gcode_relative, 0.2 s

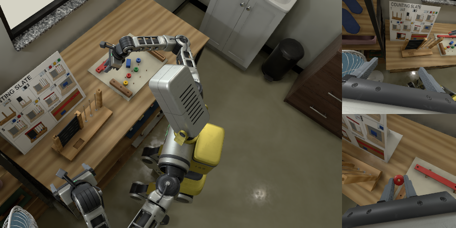R 489 -303 984, 42 16 -89, 35 -94 0, 26. L 396 302 1186, 52 -37 -77, -58 -81 0, 110. Base. Camera 177 506 2232, -5 -47 -88, -95 -25 18

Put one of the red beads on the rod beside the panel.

T1 G91 G1 X11.3 Y41.3 Z18.5 A0.4 B0.2 C8.2 S23.0
